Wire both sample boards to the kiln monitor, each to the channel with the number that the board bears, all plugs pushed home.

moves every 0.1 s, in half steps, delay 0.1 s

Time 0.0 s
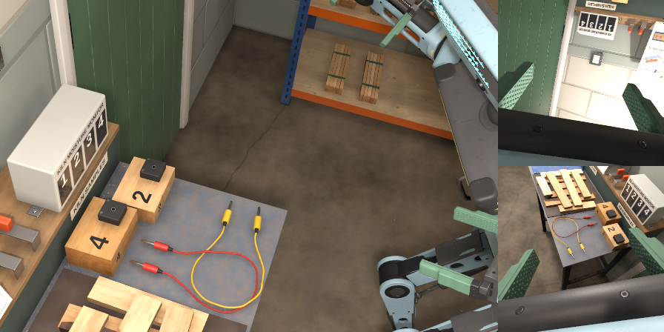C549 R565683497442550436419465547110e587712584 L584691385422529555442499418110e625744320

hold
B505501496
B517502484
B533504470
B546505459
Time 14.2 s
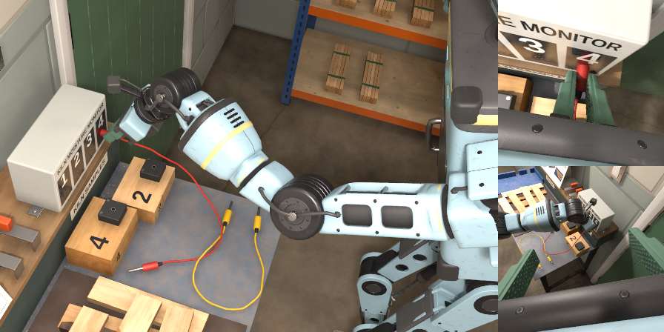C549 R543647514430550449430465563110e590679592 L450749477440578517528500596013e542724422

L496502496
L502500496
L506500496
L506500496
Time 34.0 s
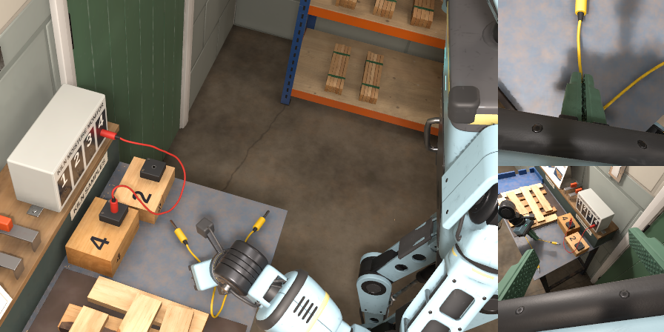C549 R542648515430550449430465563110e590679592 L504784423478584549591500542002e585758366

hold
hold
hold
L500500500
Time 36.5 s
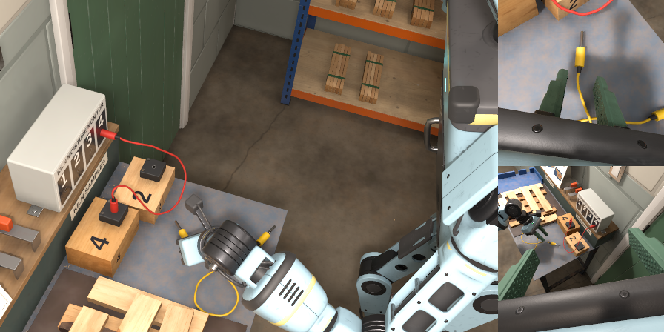C549 R542648514430550449430465563110e590679592 L496776436473578557590499544032e578758375

L485534531500488500500
L483534531500486500500
L487530525500490500500
L489524518
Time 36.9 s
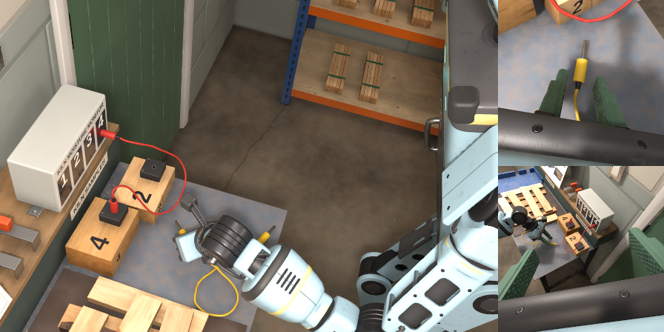C549 R542648515430550449430465563110e590679592 L493783442469578555586499551032e578761381

L493520512500498502500
L496514508
hold
L500502502
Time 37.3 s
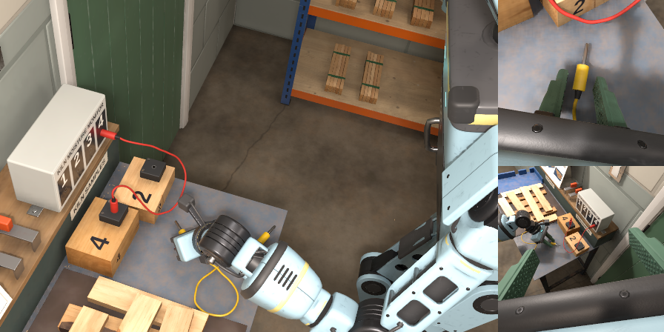C549 R542648515430550449430465563110e590679592 L492786444467577554586500551032e578761383

L500500500500500500468
hold
L500500500
hold
hold
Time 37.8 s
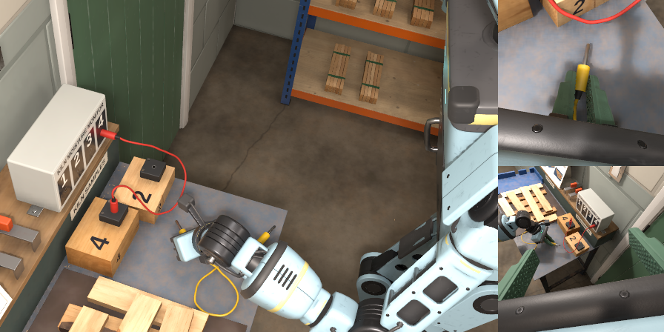C549 R542648515430550449430465563110e590679592 L492786444468578554586500551013e578761383

hold
L500484498
L502464498
L500438496500492500500
L494420498500482500500
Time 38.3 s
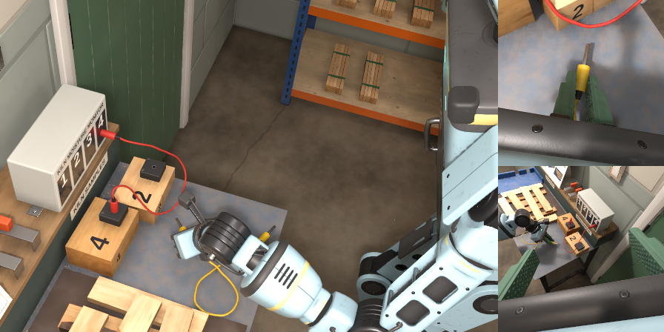C549 R542648515430550449430465563110e590679592 L492781443467577554585500552013e577760382

L484406499500468500500
L474406503500456498500
L458410508500444500500e461486562
L443420513500438500500
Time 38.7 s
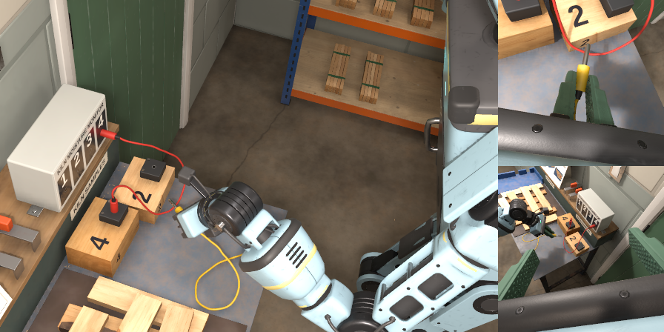C549 R542648514430550449430465563110e590679592 L488761443454578543568500573013e570758390

L429436517500438500500
L419454520500442502500
L413476522498460502500
L415494524498480502500
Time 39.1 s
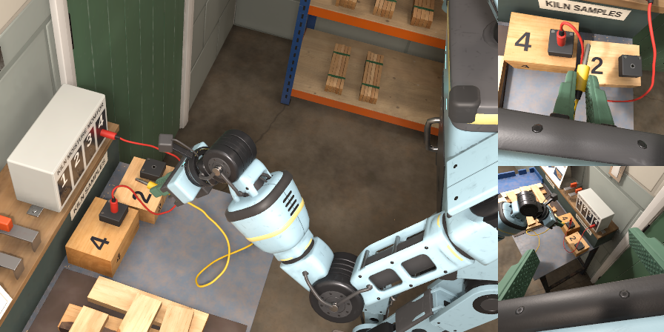C549 R542648515430550449430465563110e590679592 L472749447440577520531500595013e558749405

L433506519
L457510512
L480508505
L494504502
